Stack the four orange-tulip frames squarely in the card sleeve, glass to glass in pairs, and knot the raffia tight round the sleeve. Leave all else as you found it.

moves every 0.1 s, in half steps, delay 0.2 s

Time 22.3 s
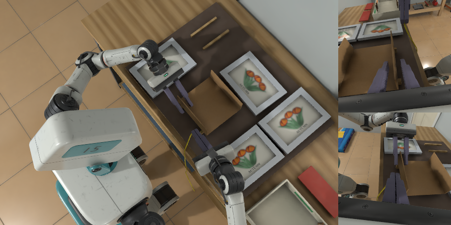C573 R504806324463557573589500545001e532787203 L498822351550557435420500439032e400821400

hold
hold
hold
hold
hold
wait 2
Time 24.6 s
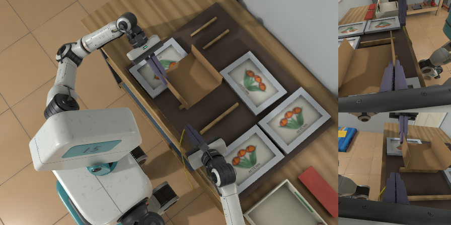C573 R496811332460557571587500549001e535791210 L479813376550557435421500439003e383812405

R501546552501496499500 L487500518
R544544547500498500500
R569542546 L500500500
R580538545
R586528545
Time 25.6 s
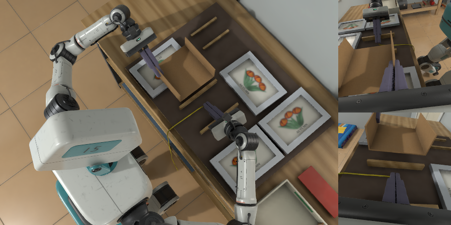C573 R519830359455557569584500554001e538804238 L474813383550557435420500439003e378810406

R574508540
R563506538
R551504536
R541502529
R531500522
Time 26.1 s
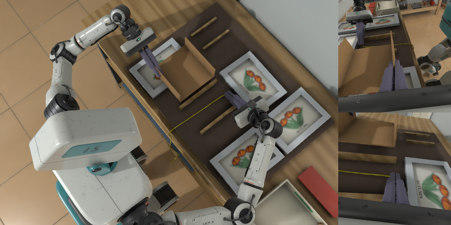C573 R540832370455557569584500554001e538802255 L474813383550557435420500439003e378810406

R522500512
R521500495
R524500473
R536500454
R541500443
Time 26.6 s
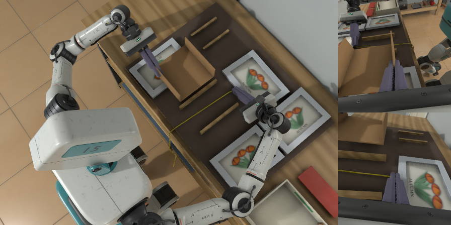C573 R547832373456557569584500554001e537799263 L474813383550557435420500439003e378810406

R543498437
R544494440
R544492442
R540490447
R533492457
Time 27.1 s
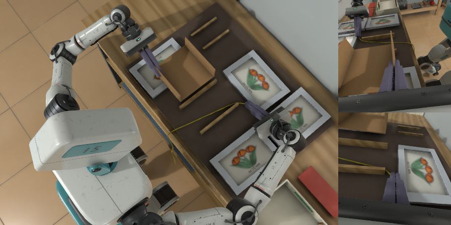C573 R559831357456557569585500553001e540799253 L474813383550557435420500439003e378810406

R523494472
R505496494
R493498510
hold
R497500503
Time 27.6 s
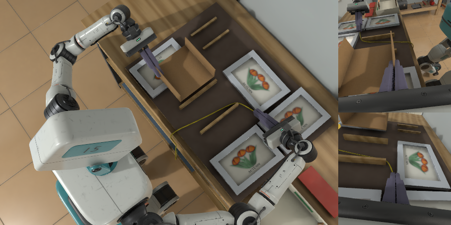C573 R564829349456557569585500553001e541797250 L474813383550557435420500439003e378810406

hold
hold
hold
hold
hold
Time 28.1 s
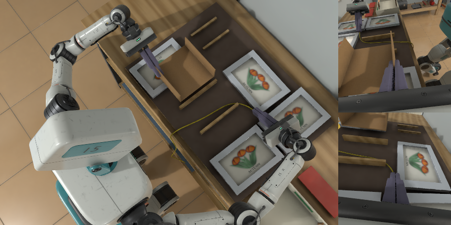C573 R564829350456557569584500554001e541797250 L474813383550557435420500439003e378810406

hold
hold
hold
hold
hold
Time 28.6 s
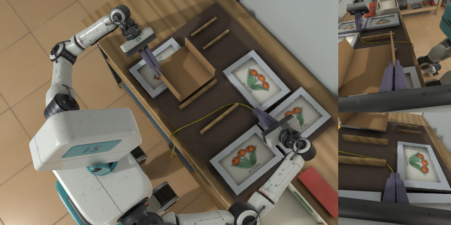C573 R564829350456557569584500554001e541797250 L474813383550557435420500439003e378810406

hold
hold
hold
hold
hold
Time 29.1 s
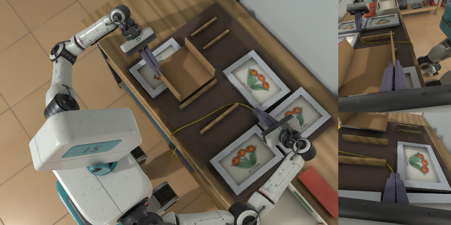C573 R564829350456557569584500554001e541797250 L474813383550557435420500439003e378810406

hold
hold
hold
hold
hold
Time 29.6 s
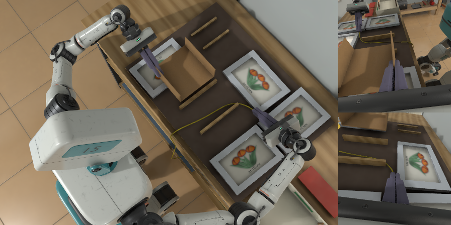C573 R564829350456557569584500554001e541797250 L474813383550557435420500439003e378810406

hold
hold
hold
hold
hold
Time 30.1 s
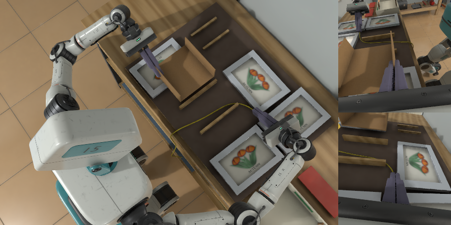C573 R564829350456557569584500554001e541797250 L474813383550557435420500439003e378810406

hold
hold
hold
hold
hold
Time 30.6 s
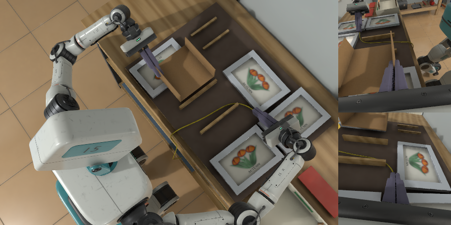C573 R564829350456557569584500554001e541797250 L474813383550557435420500439003e378810406

hold
hold
hold
hold
hold
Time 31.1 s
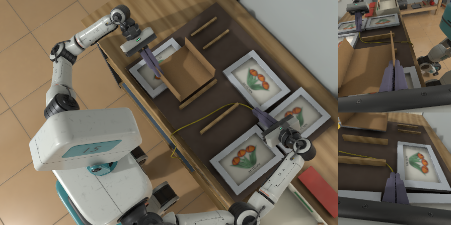C573 R564829350456557569584500554001e541797250 L474813383550557435420500439003e378810406

hold
hold
hold
hold
hold
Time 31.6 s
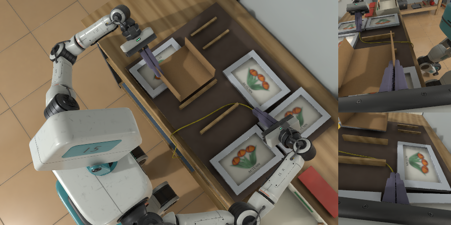C573 R564829350456557569584500554001e541797250 L474813383550557435420500439003e378810406

hold
hold
hold
hold
hold
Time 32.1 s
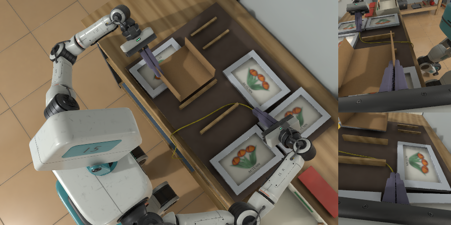C573 R564829350456557569584500554001e541797250 L474813383550557435420500439003e378810406

hold
hold
hold
hold
hold
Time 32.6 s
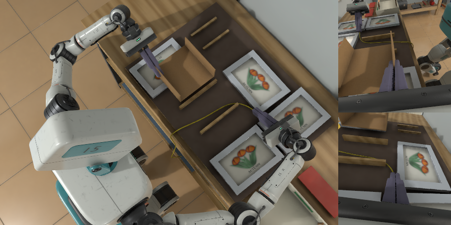C573 R564829350456557569584500554001e541797250 L474813383550557435420500439003e378810406

hold
hold
hold
hold
hold
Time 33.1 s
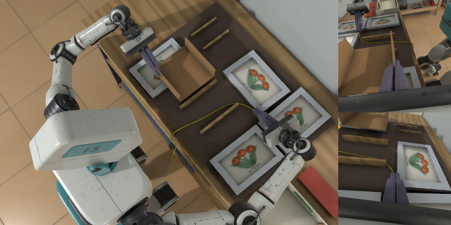C573 R564829350456557569584500554001e541797250 L474813383550557435420500439003e378810406

hold
hold
hold
hold
hold
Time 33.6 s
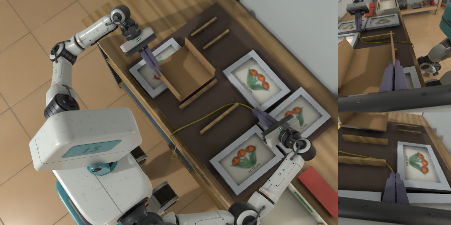C573 R564829350456557569584500554001e541797250 L474813383550557435420500439003e378810406

hold
hold
hold
hold
hold
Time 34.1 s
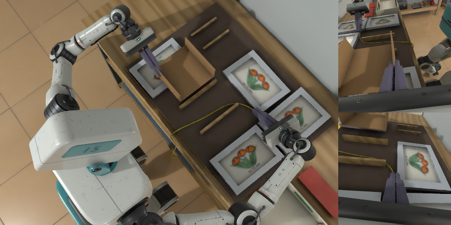C573 R564829350456557569584500554001e541797250 L474813383550557435420500439003e378810406

hold
hold
hold
hold
hold
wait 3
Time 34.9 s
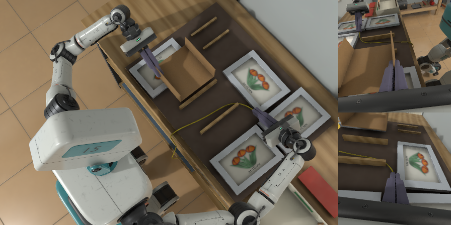C573 R564829350456557569584500554001e541797250 L474813383550557435420500439003e378810406

R495500506
R489500512
R487502515
R488502513
R493500507
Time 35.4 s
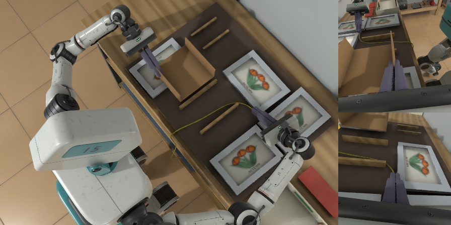C573 R563829351456557569584500554001e540797251 L474813383550557435420500439003e378810406

hold
hold
R500500500
hold
hold
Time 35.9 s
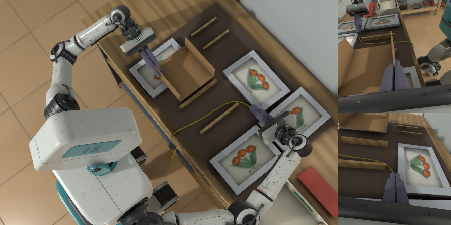C573 R561829353456557569584500554001e540797251 L474813383550557435420500439003e378810406

hold
hold
hold
hold
hold
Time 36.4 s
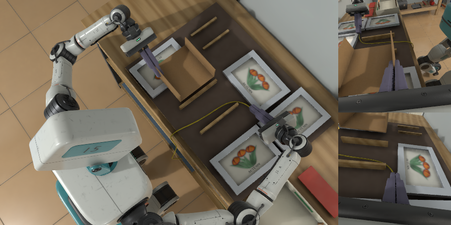C573 R561829353456557569584500554001e540797251 L474813383550557435420500439003e378810406

hold
hold
hold
hold
R500500500500500500531
hold
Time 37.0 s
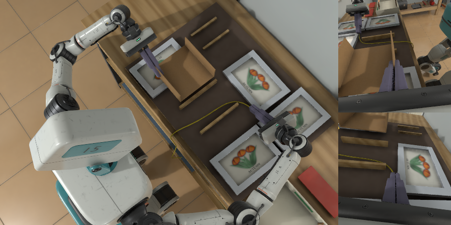C573 R561829353456557569584500554001e540797251 L474813383550557435420500439003e378810406

hold
hold
hold
hold
L507500493e508508497
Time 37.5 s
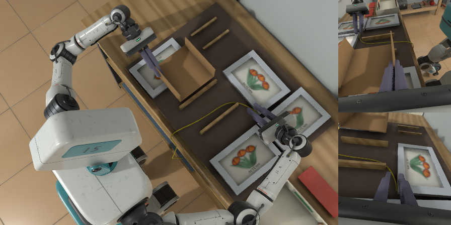C573 R561829353456557569584500554032e540797251 L474813383550557435420500439003e378810406

L517500478
R504492496 L530502460
R511476485 L542502444
R517454472 L549502434
R518436459 L552502431
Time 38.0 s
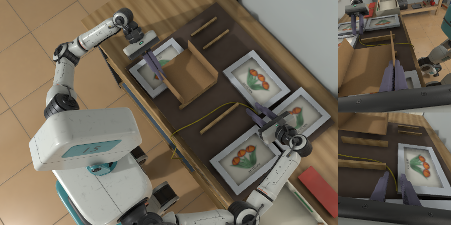C573 R561829353456557569584500554032e540797251 L478813378549557435420500439003e381812405

R506428449500502500500 L552502434
R490426442501502501500 L552502434
R480428442503502503500 L546506437
R477430442503504503500 L540512447
R477428442 L526520465
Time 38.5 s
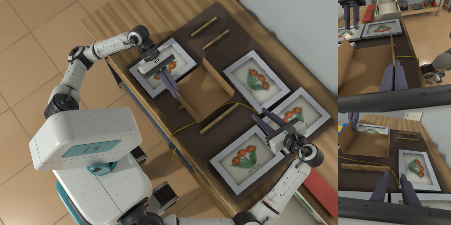C573 R563812341457557570585500552032e542791240 L492814359549558435420500440003e395816404

R477428442501502501500 L512530484
R479436449501502501500 L503532497
R484452461e492480461 L500522500
R492470476501500501500 L500512500500500500529
R495488490
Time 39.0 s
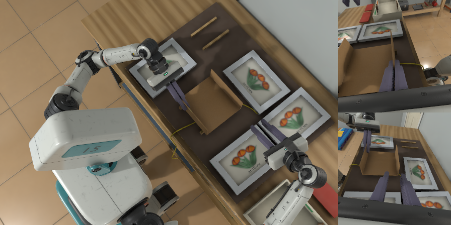C573 R557793325459555573587500549032e541786224 L498820351550557435420500439003e400820401

R499498499
hold
hold
hold
hold
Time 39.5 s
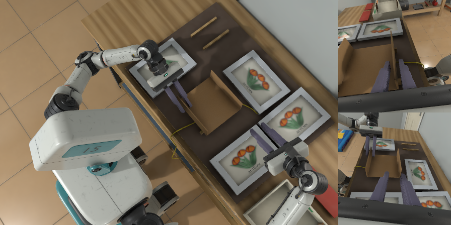C573 R556789322459555573587500549032e540784220 L498822351550557435420500439032e400821401

hold
R505502507499506501504 L496478504
R509506514496514502500 L495454509
R514508521494520500500 L492432515501498501500
R517512526494524500500 L495422520501496501504
R517514529493528502500 L511442526500486503500
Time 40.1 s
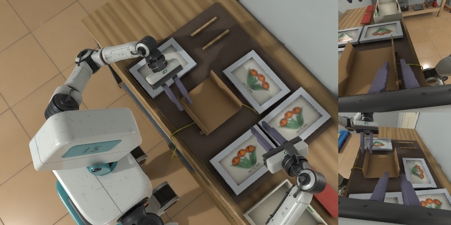C573 R557790324464556575590501543032e540784220 L497815352550557435421500439032e401818402

R520514529493530502500 L530472530500476506500e519484506
R520514529493530502500 L540492533500470506500
R518514527493530502500 L547500537500466506500
R518514527493528502500 L549504539500466508500
R520512529494528500500 L547506537500466508500
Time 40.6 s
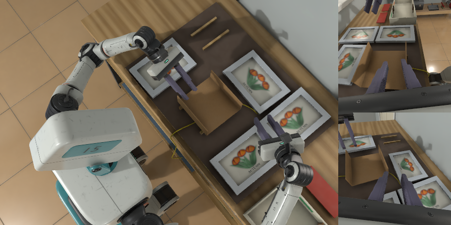C573 R562793332484561578598505517036e540783220 L504804360559560446434497425036e406811406

R520516529493530502500 L547506537502466507500
R518516527492530500500 L546504539502464507500
R520514526492530500500 L546504539502464507500
R520514526493530502500 L546504539502466507500
R518514525493528502500 L545504540502466507500
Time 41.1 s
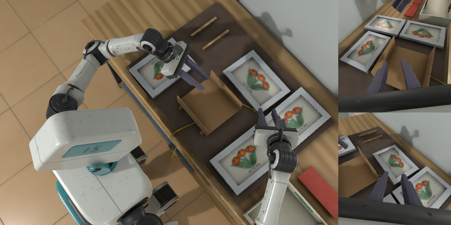C573 R568798340505566575599506489036e541782223 L517805371569565468463494407036e412808406

R517514526493528502500 L543504539502466507500
R518512525493530502500 L543504539503464508500
R518514525493530502500 L543504539503464508500
R518514525493530502500 L542504537502466507500
R518514525493530502500 L542504537502466507500
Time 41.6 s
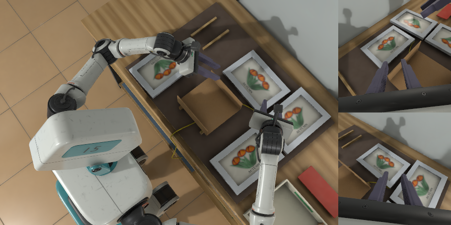C573 R573801347523572566592506461036e543779232 L529806382570571493496494400036e422803405

R517514523492530500500 L542504537500466508500
R517514523492528500500 L542504537502466507500
R517514523493528502500 L540504539502464507500
R517514523493530502500 L542504537502464507500
R515512522493528502500 L540504536502466507500
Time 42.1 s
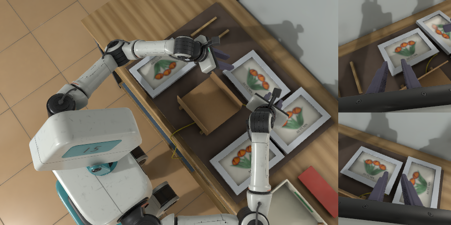C573 R578805354538576552577504437036e544776246 L541808393563576516529496404036e435796400

R514512521494526500500 L537504536502468507500
R512510516494522500500 L530502530502474504500
R509508511494516500500 L521500519502480504500
R503504506 L510500509
hold
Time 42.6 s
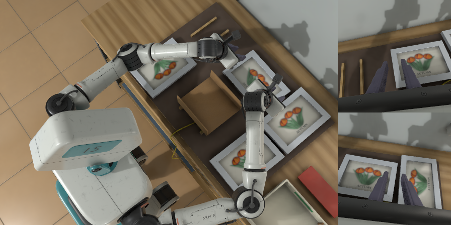C573 R582809359548580536560500420036e541774262 L551809402550580533556499417036e449788391

R500500500 L500502500501500499500
hold
hold
R500506503500500500497 L503518503
R502512504 L507540507
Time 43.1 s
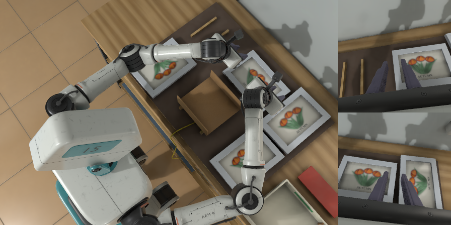C573 R582809360549580535558500419036e541773264 L552809402549580535558500419036e451786389

R502516504 L512564511e498534493
R502516504 L513576512
R502518504 L512574508
R503520506 L509562508
R502522507 L506542503
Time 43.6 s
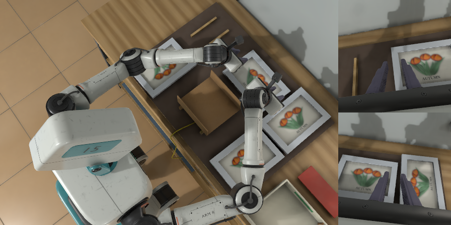C573 R582812361549580535558500419033e541775265 L554824405549580535558500419036e450793388

R500528508 L501522501
R502530510 L500510500e496494507
R503528508 L500506500500500500464e495490509
R503524506
R503520506
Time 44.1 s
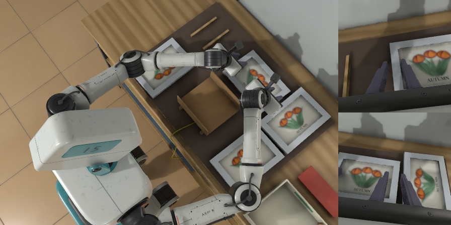C573 R583820363549580535558500419033e540778266 L555832405549580535558500418036e449796388

R503518506
R502516504500502500500 L497500503
R502514504 L492500509
R500516506 L488498516
R500530503 L491500513
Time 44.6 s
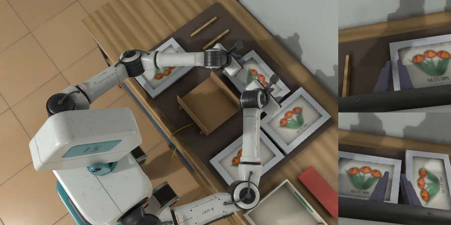C573 R584825364549580534558500418033e540781267 L555832406549580535558500418018e449796388

R500540500
R501528499
R500512500
hold
hold
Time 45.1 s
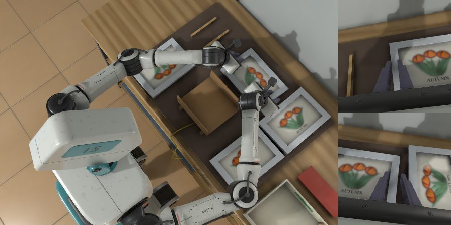C573 R584832365549580534558500418033e539784268 L553832408549580535558500418017e447796390

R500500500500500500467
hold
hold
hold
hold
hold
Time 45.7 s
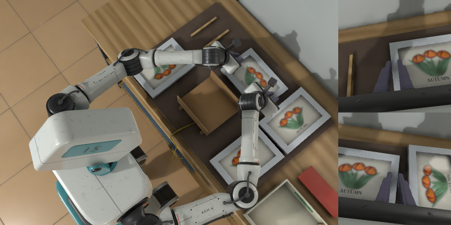C573 R584832365549580534558500418018e539784268 L553832408549580535558500418017e447796390

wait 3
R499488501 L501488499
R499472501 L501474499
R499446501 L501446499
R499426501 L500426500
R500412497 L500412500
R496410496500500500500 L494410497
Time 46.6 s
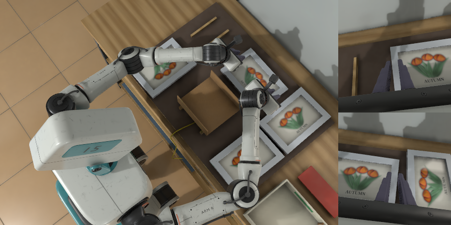C573 R584824365549580535558500418013e539781268 L554824408549580535558500418014e448793390

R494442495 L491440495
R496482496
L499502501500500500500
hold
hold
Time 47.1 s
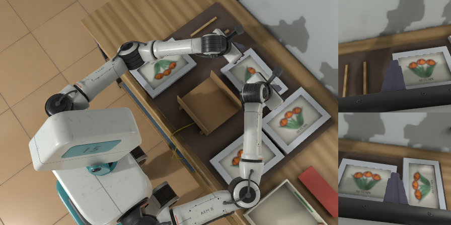C573 R583809364549580535558500418000e539773269 L552809407549580535558500418000e450784391

hold
R500510500500500500536 L501510501500500500536
R501522501 L501522501
R504534501 L503534500
R504544501 L504542501
